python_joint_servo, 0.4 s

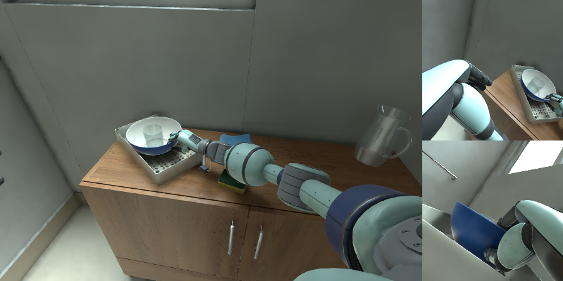R joints 44 35 -49 46 -1 26 54, 759 -320 57, 69 32 -65, 60 25 76, 0, tips 16 41 122, 20 57 124, 4 55 123, -13 57 122. L joints 48 29 -22 117 55 -89 79, 558 93 330, 1 -76 -65, -97 -16 17, 96, tips 15 12 123, 21 -106 124, 4 -106 125, -13 -107 122. Torso joints 431. Camera 121 -51 591, 65 -47 -60, -58 -82 1
right.servo_j([0.771, 0.617, -0.853, 0.803, -0.018, 0.449, 0.950])
right.gripper.move(0.000)
right.move_thumb(0.016, 0.041, 0.122)
right.move_index(0.020, 0.057, 0.124)
right.move_middle(0.004, 0.055, 0.123)
right.move_ring(-0.013, 0.057, 0.122)
left.servo_j([0.832, 0.508, -0.380, 2.045, 0.965, -1.556, 1.373])
left.gripper.move(0.096)
left.move_thumb(0.015, 0.012, 0.123)
left.move_index(0.021, -0.106, 0.124)
left.move_middle(0.004, -0.106, 0.125)
left.move_ring(-0.013, -0.107, 0.122)
torso.move(0.431)

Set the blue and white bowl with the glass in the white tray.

right.servo_j([0.762, 0.612, -0.836, 0.800, -0.013, 0.460, 0.930])
right.gripper.move(0.003)
right.move_thumb(0.016, 0.038, 0.122)
right.move_middle(0.004, 0.056, 0.122)
right.move_ring(-0.013, 0.059, 0.122)
left.servo_j([0.831, 0.508, -0.380, 2.046, 0.965, -1.556, 1.374])
